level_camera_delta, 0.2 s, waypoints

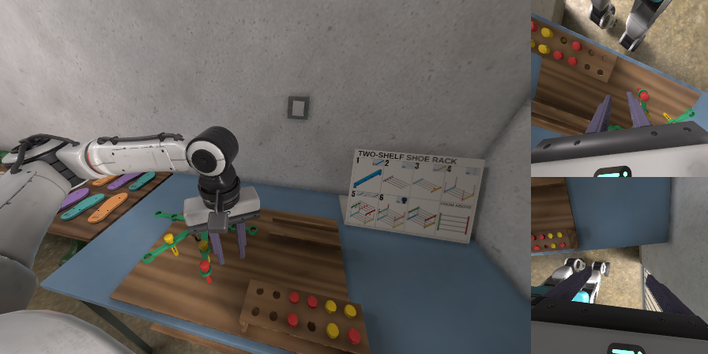R 393 231 -16, 0 100 0, 90 0 -44, 128. L -79 372 243, -1 100 0, -94 -1 -33, 36. Base. Camera 551, 0 55 84, 100 0 0

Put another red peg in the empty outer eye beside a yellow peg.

R500501500500500500500 L614524456500479499500 B499500500
